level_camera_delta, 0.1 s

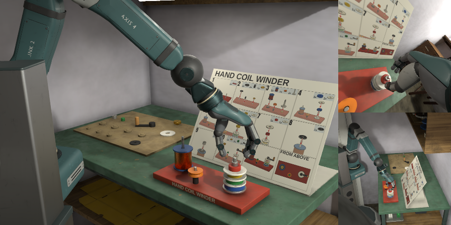R 149 368 869, 0 100 0, 100 0 -5, 40, tips 15 19 124, 23 74 125, 6 75 125. Base. Camera 495, -1 29 96, 100 4 0

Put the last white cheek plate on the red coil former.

R500494500500500500500t500500500i500501500m500500500
